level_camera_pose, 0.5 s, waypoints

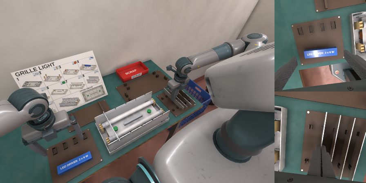R 253 691 586, 0 100 0, 85 0 53, 1. L -277 567 232, 0 100 0, 86 0 51, 128. Base. Camera 734, 2 73 68, 100 -3 0
R563673397500600500585500553001 L431642308500600500586500551128 B500500500

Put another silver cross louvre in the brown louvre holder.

R563677397500600499585500553022
